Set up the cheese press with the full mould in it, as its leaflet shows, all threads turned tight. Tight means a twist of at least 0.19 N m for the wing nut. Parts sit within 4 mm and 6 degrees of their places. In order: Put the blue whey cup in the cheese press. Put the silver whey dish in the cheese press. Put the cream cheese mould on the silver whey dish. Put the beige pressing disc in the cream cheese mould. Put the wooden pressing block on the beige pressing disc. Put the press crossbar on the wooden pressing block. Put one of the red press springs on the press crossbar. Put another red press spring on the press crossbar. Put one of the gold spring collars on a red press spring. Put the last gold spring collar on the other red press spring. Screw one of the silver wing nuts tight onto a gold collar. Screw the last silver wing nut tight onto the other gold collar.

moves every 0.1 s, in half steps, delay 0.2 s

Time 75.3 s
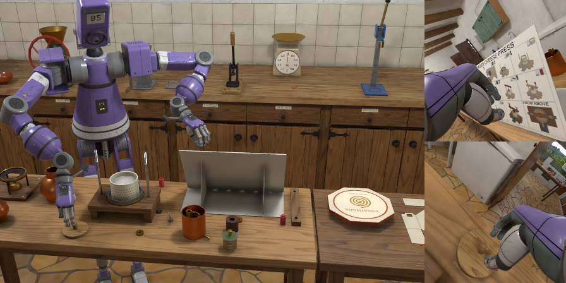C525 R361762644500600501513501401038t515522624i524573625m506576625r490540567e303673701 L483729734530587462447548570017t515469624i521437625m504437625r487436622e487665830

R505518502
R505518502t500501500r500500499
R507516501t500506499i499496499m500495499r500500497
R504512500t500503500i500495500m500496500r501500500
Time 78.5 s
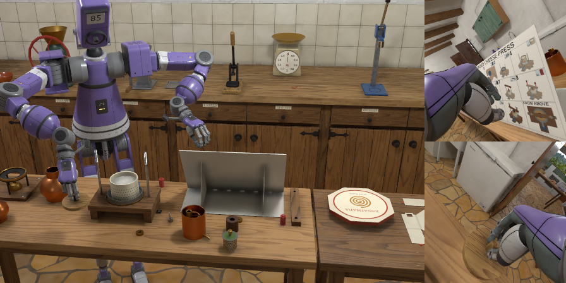C525 R370732642502600499520499402009t515534624i525558626m506557625r490543556e301658700 L483729734531587462447549570017t515469624i521437625m504437625r487436622e487665830

R584460562499490498500i496488495e539480494
R578472569499490498500e537486495
R574482579499490498500e539490494
R568494586499490498500e537496495
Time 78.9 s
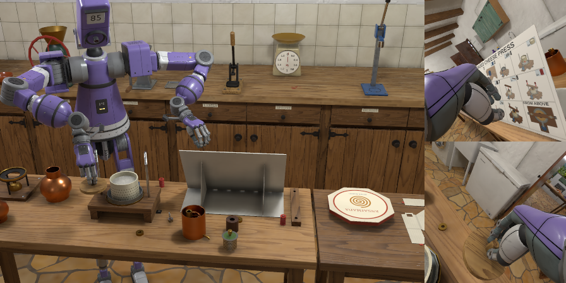C525 R386722652503600498528497404009t515533624i524558626m506557625r490543556e308652699 L483729734531587462447548570017t515469624i521437625m504437625r487436622e487665830

R563498590498488496500e539498498
R556508589499490498500e540504498
R548516580499492498500e543508499
R534530557
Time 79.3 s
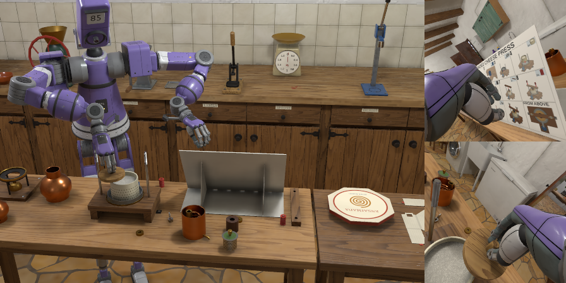C525 R400721670505600497535495407009t515533624i523558626m506557625r490543556e316651698 L483729734531587462447549570017t515469624i521437625m504437625r487436622e487665830

R520528531
R506524513
R502508504502498499500
hold
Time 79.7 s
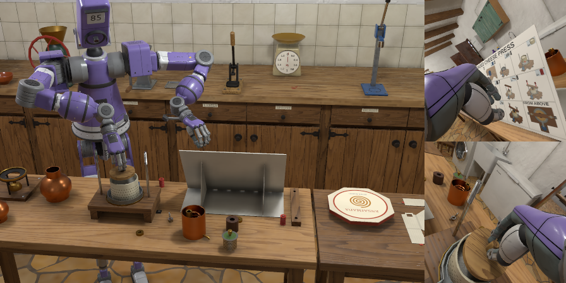C525 R406726680505600497537495407009t515533624i523558626m506557625r490543556e323654697 L483729734530588462447548570017t515469624i521437625m504437625r487436622e487665830

R500500500500500500500
hold
hold
R502504499496500502500
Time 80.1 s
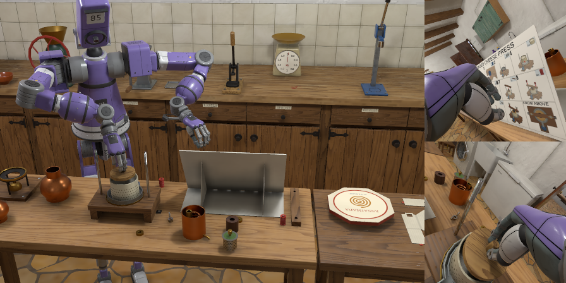C525 R406727680505600497538495408009t515533624i523558626m506557625r490543556e323654697 L483729734530587462447548570017t515469624i521437625m504437625r487436622e487665830

R504510498495500502500
R504514498
R502512499
R500512500
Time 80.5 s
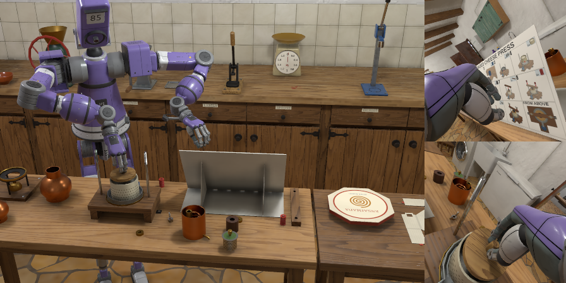C525 R407729680504600495538494408009t515533624i523558626m506557625r490543556e325656697 L483729734530588462447548570017t515469624i521437625m504437625r487436622e487665830

R500512500
R500512500
R500508500
R500504500
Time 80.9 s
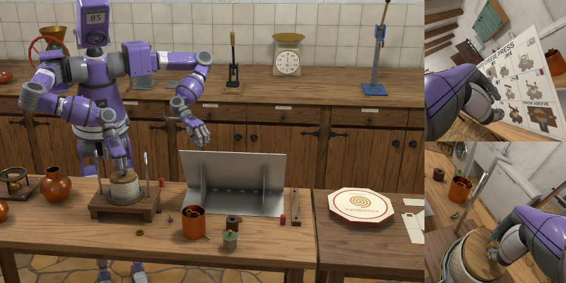C525 R407731680504600495538494408009t515533624i523558626m506557625r490543556e325657697 L483729734530587462447548570017t515469624i521437625m504437625r487436622e487665830

hold
R500500500
Rt501517494m500493497
R500502500
R500510500
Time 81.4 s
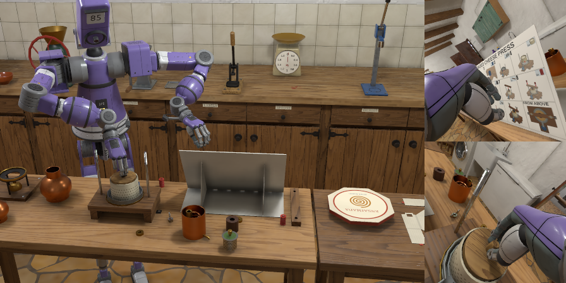C525 R407732680504600495538494408009t515533624i523558626m506557625r490543556e325658697 L483729734530587462447548570017t515469624i521437625m504437625r487436622e487665830

R500520500t501513496i498491496m500495497
R500518500t500504499i500497499m500498499
R500510500t500499500i500501500m500501500
Rt500499500i500501500m500501500
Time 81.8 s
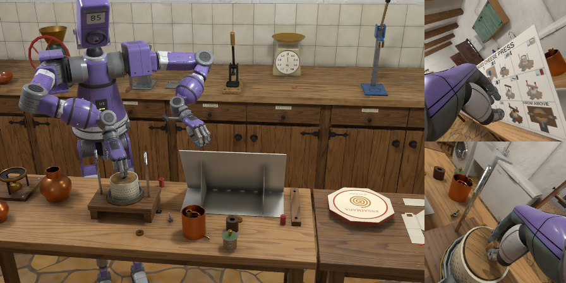C525 R407734680504600495538494408010t515533624i523558625m506557625r490543556e325659697 L483729734530587462447548570017t515469624i521437625m504437625r487436622e487665830

Rt500498500i499502500m500502500
Rt500498500i500502500m500502500
Rt500495500i500507500m500508500r500499502
Rt501493500i500508500m500509500r500499505
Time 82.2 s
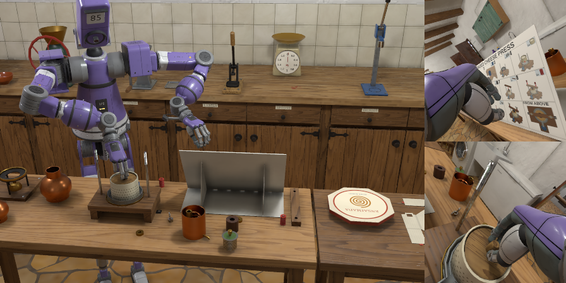C525 R407735680504600495538494408015t514530624i523560626m506559625r490543556e325660697 L483729734530587462447548570017t515469624i521437625m504437625r487436622e487665830

R500498500t501495500r500499505
R500484500t500499500r500499505e502482499
R500466500r500499505
R495442498r500499505
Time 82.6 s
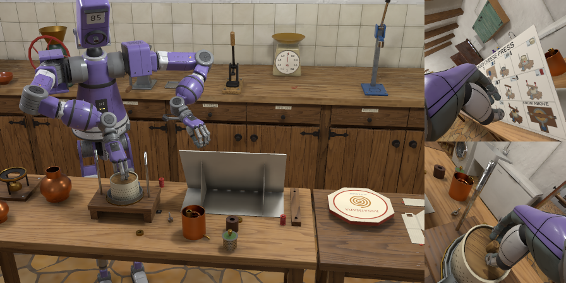C525 R407735680504600495538494408029t515524624i523568626m506568625r490542561e325660697 L483729734530587462447548570017t515469624i521437625m504437625r487436622e487665830

R485424496
R474410490e462444503
R464408487e453440507
R453410483e442444512
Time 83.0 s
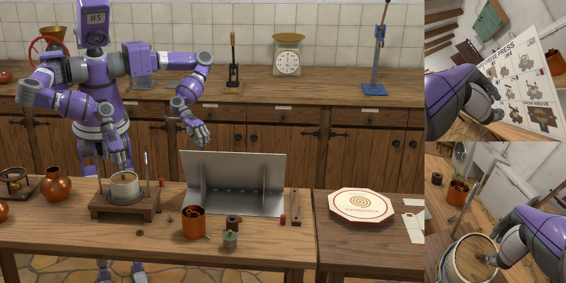C525 R405722679504600495538493408028t515526624i523569626m506568625r490540566e322653697 L483729734530587462447548570017t515469624i521437625m504437625r487436622e487665830

R443416479
R430428474
R422444471501500502500
R412458469
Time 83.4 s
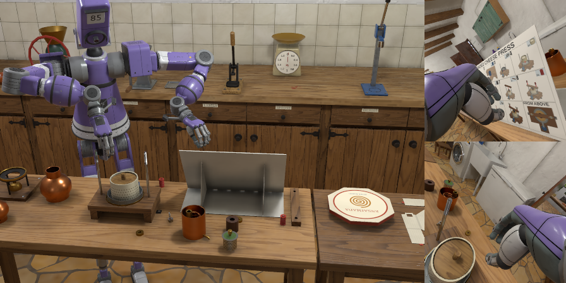C525 R395704675505600495538493408028t515526624i523569626m506568625r490540566e311642700 L483729734530587462447548570017t515469624i521437625m504437625r487436622e487665830

R407470466e411494532
R409482466e417500534
R416488467e425510533
R430494474e440512528
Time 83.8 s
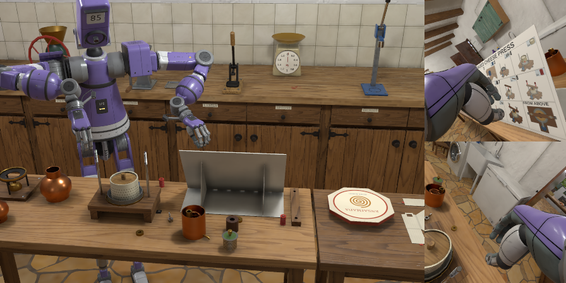C525 R376696669504600495538494408028t515526624i523569626m506568625r490540566e292639705 L483729734530587462447549570017t515469624i521437625m504437625r487436622e487665830

R448494481
R471496489
R489500496
hold
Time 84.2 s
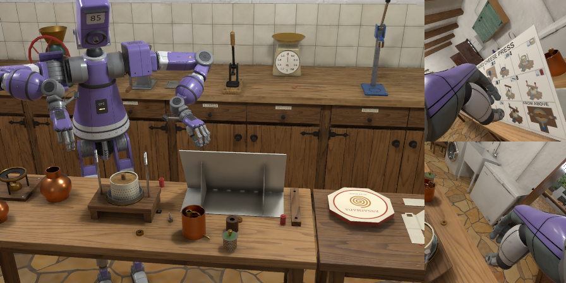C525 R363694664504600495538494408028t515526624i523569626m506568625r490540566e280641711 L483729734531587462447548570017t515469624i521437625m504437625r487436622e487665830

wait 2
B501501500
B502503500
B503506500
B505508500
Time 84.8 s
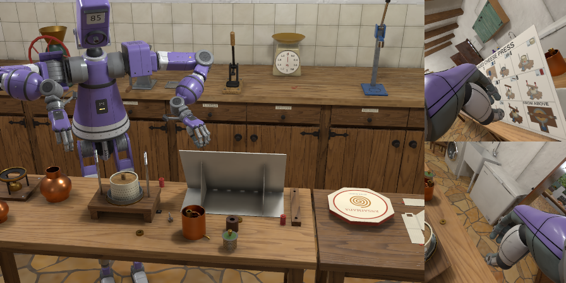C525 R362694664504600495538494408028t515526624i523569626m506568625r490540566e279642712 L483729734531587462447548570017t515469624i521437625m504437625r487436622e487665830

B507510500
B509513500
B510516500
B512518500
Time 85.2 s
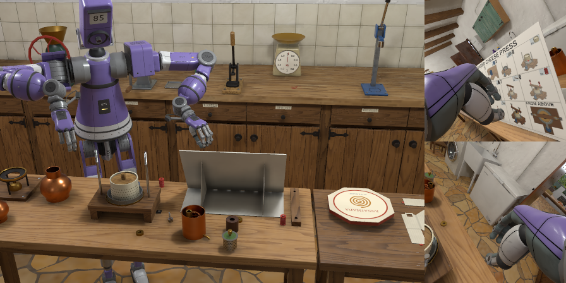C525 R366694663504600495538494408028t515526624i523569626m506568625r490540566e282641711 L487729733531587462447548570017t515469624i521437625m504437625r487436622e490665829

B513520500
B514523500
B516525500
B517527500
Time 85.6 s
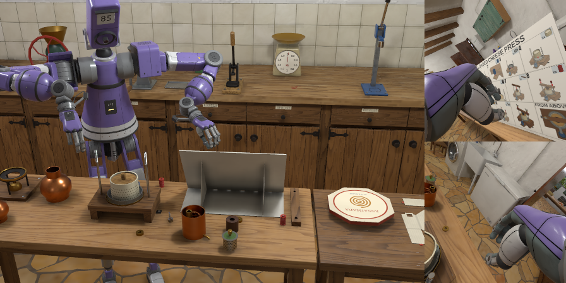C525 R374694661504600495538494408028t515526624i523569626m506568625r490540566e291642709 L495729731530587462447548570017t515469624i521437625m504437625r487436622e499665827

B519529500
B520530500
B521532500
B522534500
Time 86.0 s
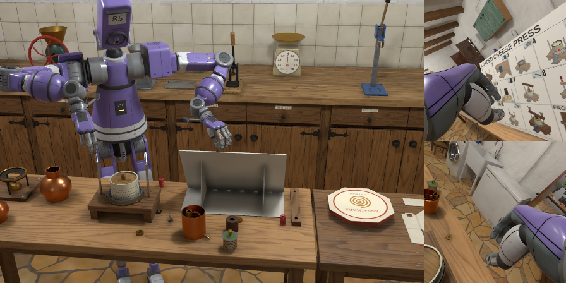C525 R387694658504600495538494408028t515526624i523569626m506568625r490540566e303642706 L508729728531587462447548570017t515469624i521437625m504437625r487436622e511665824

B522535500
B524537500
B524538501
B525539501
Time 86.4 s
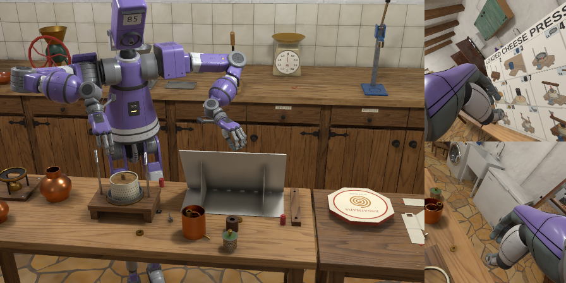C525 R406694654504600495538494408028t515526624i523569626m506568625r490540566e324642701 L526729724531587462447548570017t515469624i521437625m504437625r487436622e532665819

B525540500
B526541500
B527542500
B528542500
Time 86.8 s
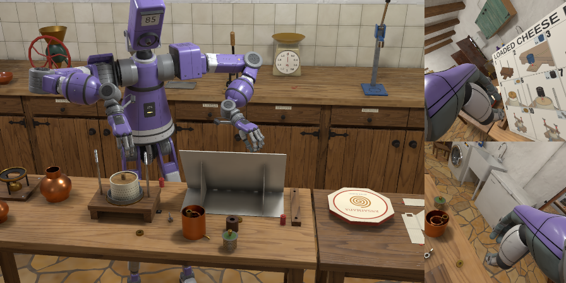C525 R422694650504600495538494408028t515526624i523569626m506568625r490540566e338642698 L543729721531587462447548570017t515469624i521437625m504437625r487436622e546665816

B528542500
B527542500
B527543500
B527543500
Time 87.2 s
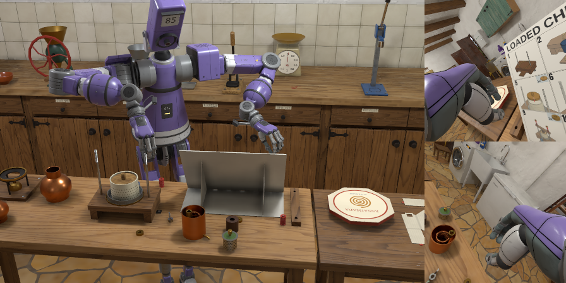C525 R443694646504600495538494408028t515526624i523569626m506568625r490540566e359642693 L563729716530588462447548570017t515469624i521437625m504437625r487436622e566665812

B527542500
B527542500
B526540500
B526540500
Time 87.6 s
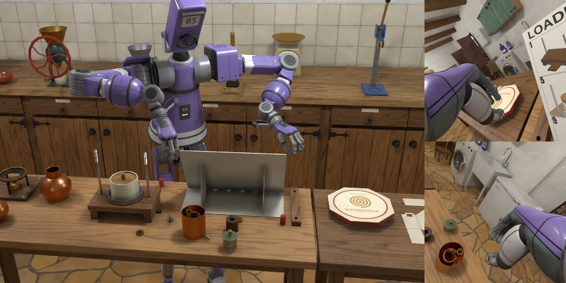C525 R463694641504600495538494408028t515526624i523569626m506568625r490540566e379641689 L584729712531587462447548570017t515469624i521437625m504437625r487436622e587665807

B526539500
B524537501
B523537501
B523536500
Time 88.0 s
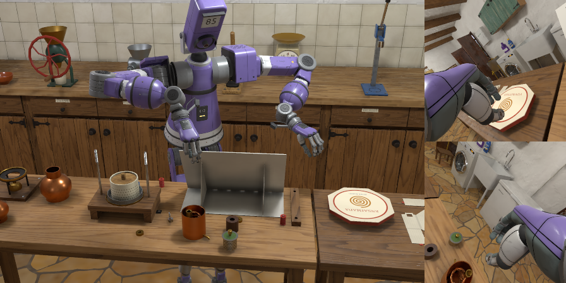C525 R482694637504600495538494408028t515526624i523569626m506568625r490540566e398641685 L603729707530588462447548570017t515469624i521437625m504437625r487436622e606665803

B522533500
B521531500
B519530500
B518529500
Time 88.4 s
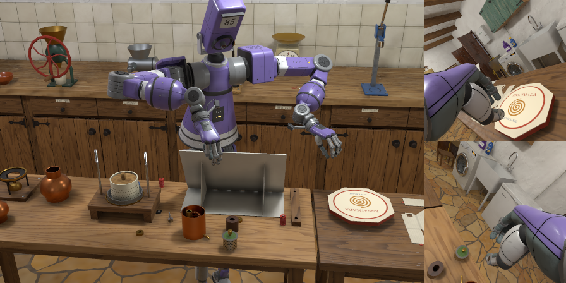C525 R500694633504600495538494408028t515526624i523569626m506568625r490540566e416641681 L620729704530588462447548570017t515469624i521437625m504437625r487436622e623665799

B517526500
B516524500
B515523500
B513521500
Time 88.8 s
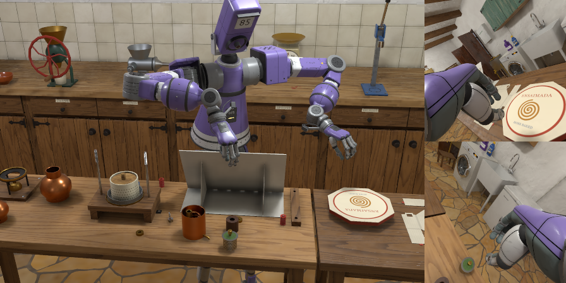C525 R514694630504600495538494408028t515526624i523569626m506568625r490540566e430642677 L634729701530588462447548569017t515469624i521437625m504437625r487436622e637665796

B511518500
B510515500
B508512500
B507510500
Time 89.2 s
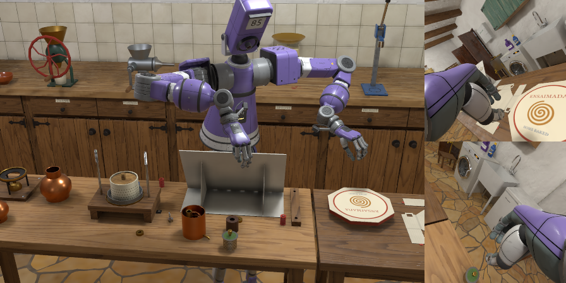C525 R524694628504600495538494408028t515526624i523569626m506568625r490540566e440641675 L644729698530588462447548570017t515469624i521437625m504437625r487436622e647665794

B505508500
B503506500
hold
hold
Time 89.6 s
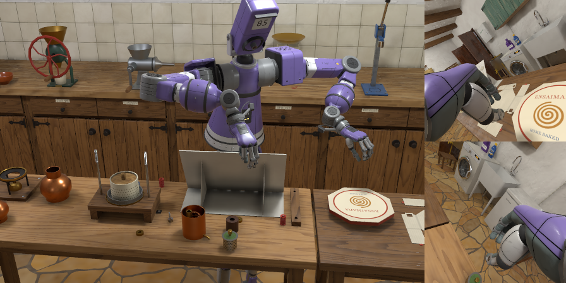C525 R529694626504600495538494408028t515526624i523569626m506568625r490540566e445641674 L649729697531588462447548570017t515469624i521437625m504437625r487436622e652665793

hold
hold
hold
hold
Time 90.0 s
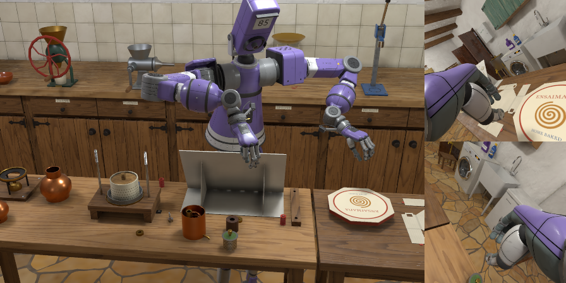C525 R529694627504600495538494408028t515526624i523569626m506568625r490540566e446641674 L650729697531587462447548570017t515469624i521437625m504437625r487436622e653665793

hold
hold
R494508492498492501500t500496500i500504499m500504500
R490518482497484503500t500490500i500509499m500509500
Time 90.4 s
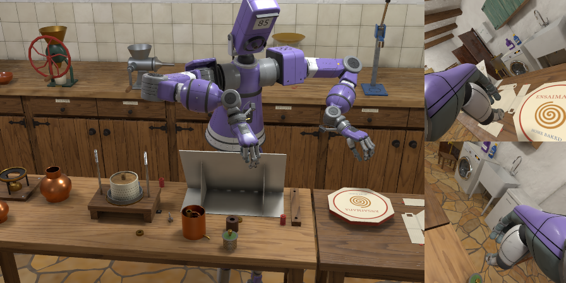C525 R529694627504600495538494408028t515526624i523569626m506568625r490540566e446642674 L650729697531587462447548570017t515469624i521437625m504437625r487436622e653665793

R483532475495476504500t500485500i500514500m500514500
R478540470495468504500t500484500i500515500m500515500
R475550472493464505500
R474556476493462505500i500505500
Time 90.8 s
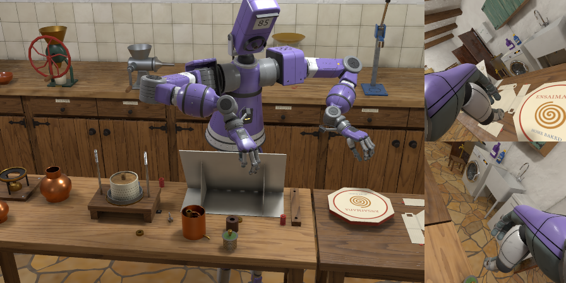C525 R527699623502600493550493414051t515514624i523580625m506580625r490540566e444644675 L650729697531587462447548570017t515469624i521437625m504437625r487436622e653665793

R475560487493462505500
R478562499492462506500
R481562511492462506500e488516507
R485560520493460505500
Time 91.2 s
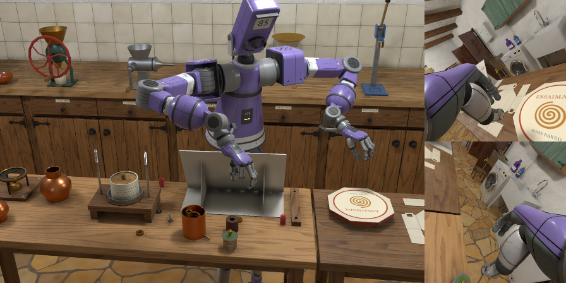C525 R522710619501599489572492431066t514506624i523587625m506587625r490540566e440649676 L650729697531587462447548570017t515469624i521437625m504437625r487436622e653665793

R486558528493460505500
R487558534492462508500
R488556538492462508500
R490554542494460507500
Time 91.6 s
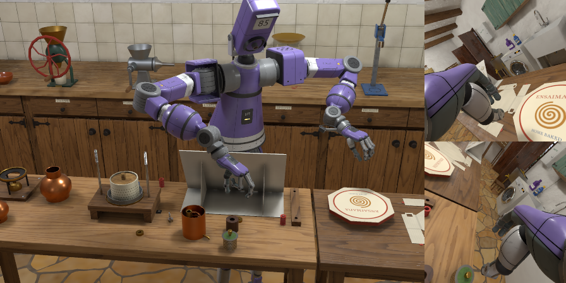C525 R519723623501599484588492454066t514506624i523587625m506587625r490540566e437653678 L650729697531587462447548570017t515469624i521437625m504437625r487436622e653665793

R491552543493460505500
R492550543493462505500
R492554543494462507500
R492554541494462507500
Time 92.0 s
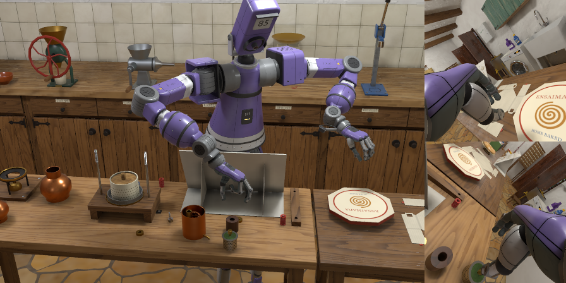C525 R516734631501598479598495480066t515506624i523587625m506587625r490540566e435657680 L650729697531587462447548570017t515469624i521437625m504437625r487436622e653665793

R493556538493464505500
R491556534493468505500e505518498
R494552527495480504500
R496546517
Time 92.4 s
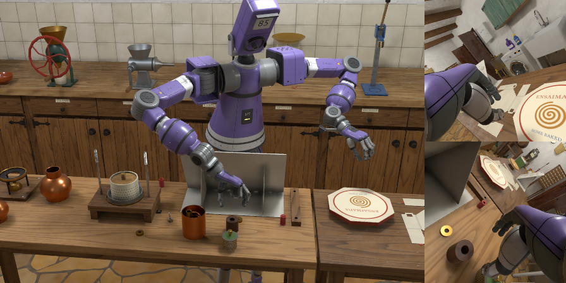C525 R515745639503597475600498506066t515506624i523587625m506587625r490540566e435662680 L650729697531587462447548570017t515469624i521437625m504437625r487436622e653665793

R500530509500498500500
R499510503
R500500500
hold
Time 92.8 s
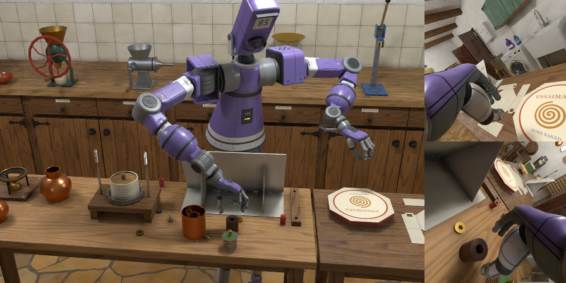C525 R514753643504597474599500513066t515506624i523587625m506587625r490540566e436665680 L650729697531588462447548570017t515469624i521437625m504437625r487436622e653665793

R500502500
R500514500
R501530502
R499548503
R499556503
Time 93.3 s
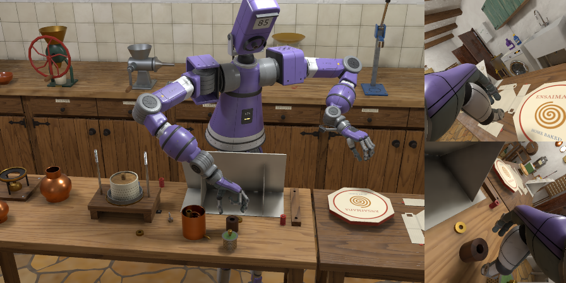C525 R514754643504597474599500513066t515506624i523587625m506587625r490540566e436665679 L650729697531587462447548570017t515469624i521437625m504437625r487436622e653665793

R499550503
R499538503t500505500i500497500m500497500
R501522502t500507500i500495500m500495500
R500510500i500495500m500495500
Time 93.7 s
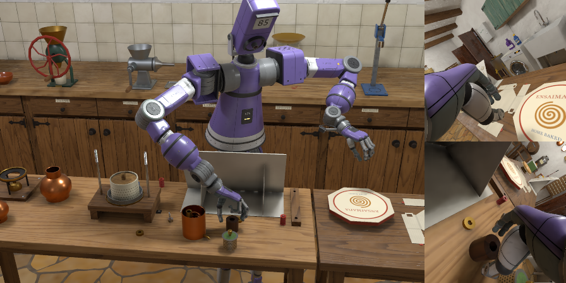C525 R514765643504597474599500513066t515506624i523587625m506587625r490540566e439672678 L650729697531588462447548570017t515469624i521437625m504437625r487436622e653665793

R500502500t500505500i500495500m500495500
Rt500505500i500495500m500495500
Ri500495500m500495500
Rt500504500i500495500m500495500
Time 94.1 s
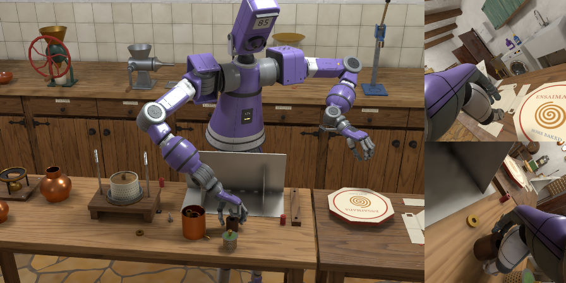C525 R514767643504597474599500513054t515513624i523582625m506582625r490540566e440673678 L650729697531587462447548570017t515469624i521437625m504437625r487436622e653665793

Rt500503500i500495500m500495500
Rt500504500i500495500m500495500
Rt500499500i501500500m500499500
Rt501508499i500498499m500497499r500500499
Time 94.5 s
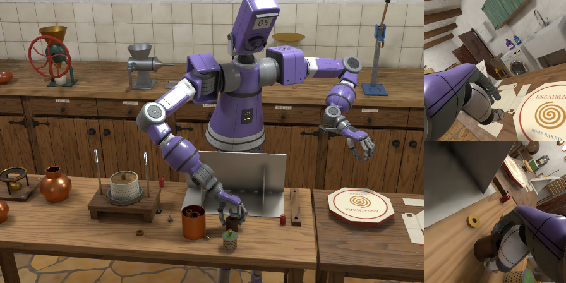C525 R514767643504597474599500513045t515517624i523576625m506576625r490540566e440673678 L650729697531587462447548570017t515469624i521437625m504437625r487436622e653665793

Rt502517497i499494499m500494498r500500497
R500498500t502522495i499490498m500491497
R500482500t501520496m500490497r500500497e498482496
R500464500t501521496i499488498m500488497r500500497
